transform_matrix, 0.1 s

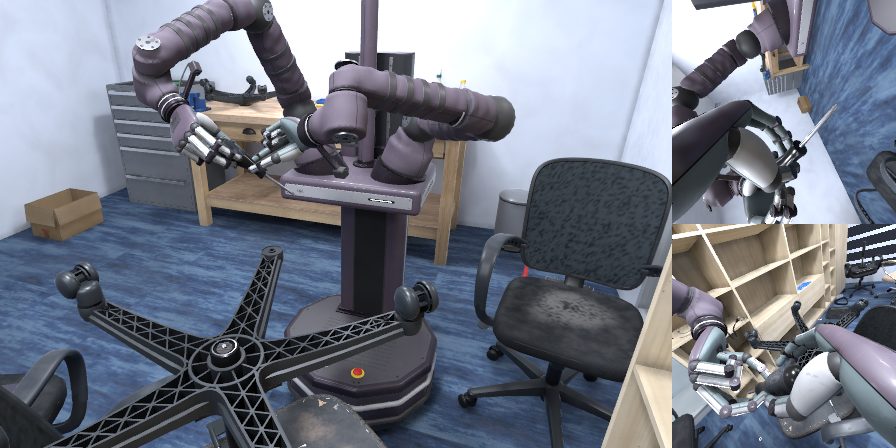R 604 -97 1129, -31 72 -62, 93 37 -3, 46, tips 15 11 140, 24 71 141, 6 72 141, -9 33 66, -22 32 60. L 584 -65 1104, 30 -83 -47, 94 34 0, 15, tips 17 -25 139, 25 -53 141, 7 -55 140, -9 -36 58, -23 -36 52. Camera 1365 404 1370, -86 -32 -41, -34 94 0
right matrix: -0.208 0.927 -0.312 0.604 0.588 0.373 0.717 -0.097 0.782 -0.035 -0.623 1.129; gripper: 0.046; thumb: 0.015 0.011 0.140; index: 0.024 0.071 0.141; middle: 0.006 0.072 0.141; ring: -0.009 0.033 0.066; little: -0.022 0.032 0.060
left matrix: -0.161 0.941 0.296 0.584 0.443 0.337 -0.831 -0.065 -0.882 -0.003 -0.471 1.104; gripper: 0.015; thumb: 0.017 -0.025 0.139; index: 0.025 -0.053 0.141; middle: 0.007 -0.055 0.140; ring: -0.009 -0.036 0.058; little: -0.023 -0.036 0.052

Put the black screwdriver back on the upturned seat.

right matrix: -0.201 0.934 -0.297 0.603 0.583 0.357 0.730 -0.098 0.787 -0.027 -0.616 1.127; gripper: 0.045; ring: -0.009 0.032 0.070; little: -0.022 0.031 0.062
left matrix: -0.161 0.941 0.296 0.584 0.441 0.337 -0.832 -0.065 -0.883 -0.003 -0.470 1.105; gripper: 0.000; thumb: 0.020 -0.057 0.128; index: 0.020 -0.037 0.132; middle: 0.005 -0.038 0.131; ring: -0.009 -0.037 0.058; little: -0.023 -0.035 0.052
